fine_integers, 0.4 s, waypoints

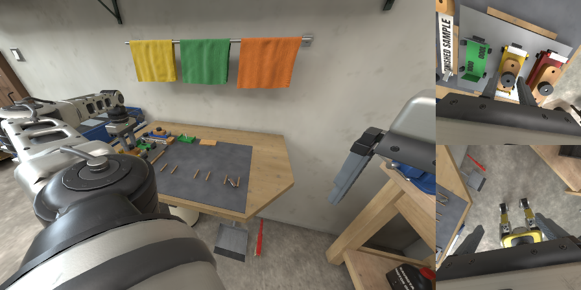R 278 29 281, 0 0 -100, 0 -100 0, 110. L 71 751 74, 0 0 -100, -70 -72 0, 38. Base. Head 56 32. Camera 90 74 426, 47 70 -54, 83 -56 0
27812,2866,28140,31411,-7,3,11000,7119,75068,7364,-29105,11776,35,3768,0,0,0,9767,5658

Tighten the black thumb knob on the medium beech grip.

27796,2850,28167,31411,-6,3,11000,7169,75076,7337,-31323,-2118,-56,3768,4,3,-3,9721,5680
